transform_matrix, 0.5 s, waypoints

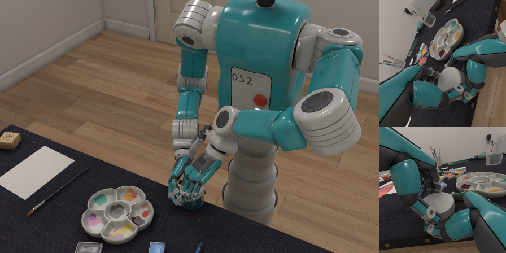R 282 -36 20, 38 82 -43, 91 -41 4, 41, tips 12 8 82, 15 59 82, 3 60 82, -7 28 36, -14 27 34. L 283 -28 42, 1 0 -100, -88 48 -1, 34, tips 34 -14 78, 7 -62 83, -2 -55 81, -9 -53 80, -18 -57 72. Camera 805 246 661, -69 -38 -61, -48 88 -1
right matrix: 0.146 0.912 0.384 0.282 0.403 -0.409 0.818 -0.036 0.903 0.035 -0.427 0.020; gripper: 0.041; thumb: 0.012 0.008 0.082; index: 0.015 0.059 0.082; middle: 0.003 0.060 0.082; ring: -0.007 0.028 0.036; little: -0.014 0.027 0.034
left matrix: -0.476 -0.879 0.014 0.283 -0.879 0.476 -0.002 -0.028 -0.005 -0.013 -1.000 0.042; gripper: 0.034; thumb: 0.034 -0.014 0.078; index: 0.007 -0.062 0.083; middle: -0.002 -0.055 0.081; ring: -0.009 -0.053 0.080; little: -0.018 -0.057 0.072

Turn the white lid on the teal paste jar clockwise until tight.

right matrix: 0.142 0.917 0.372 0.281 0.395 -0.397 0.828 -0.033 0.908 0.029 -0.419 0.020; gripper: 0.027; thumb: 0.009 0.041 0.070; index: 0.014 0.036 0.079; middle: 0.004 0.039 0.077; ring: -0.007 0.028 0.037; little: -0.014 0.026 0.034
left matrix: -0.264 -0.965 0.005 0.282 -0.965 0.264 0.000 -0.033 -0.002 -0.005 -1.000 0.050; gripper: 0.049; thumb: 0.031 0.000 0.079; index: 0.008 -0.068 0.082; middle: -0.002 -0.065 0.082; ring: -0.009 -0.062 0.080; little: -0.018 -0.063 0.070
